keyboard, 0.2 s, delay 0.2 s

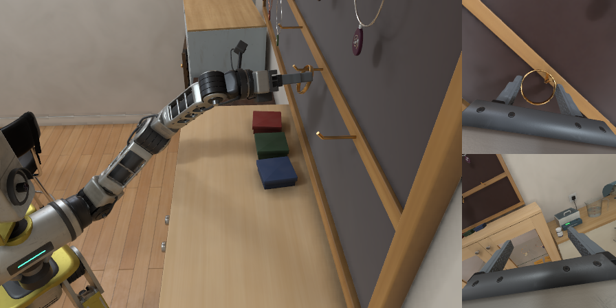R -540 675 240, 99 12 -7, -9 17 -98, 110. L 158 424 833, 98 1 21, 19 -47 -86, 67. Camera 724, -1 61 79, 100 1 0

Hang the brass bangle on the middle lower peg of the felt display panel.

L> z25
